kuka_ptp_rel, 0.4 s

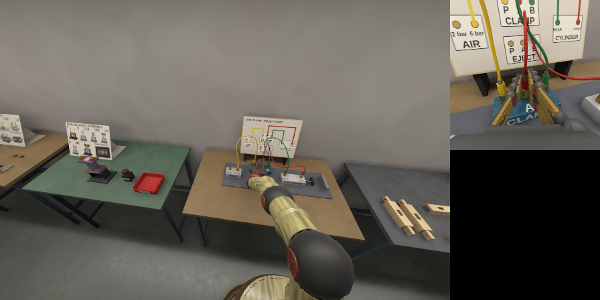R joints -5 30 79 32 -143 43 -24, 892 -45 113, 91 -34 -22, -34 -94 2, 14. Torso joints 302. Base. Camera 66 197 961, 74 4 -67, 5 -100 0

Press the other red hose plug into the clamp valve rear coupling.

PTP_REL {A1 0.02, A2 0.20, A3 -0.13, A4 -0.07, A5 -0.22, A6 -0.11, A7 -0.22}
GRIP(29.0)
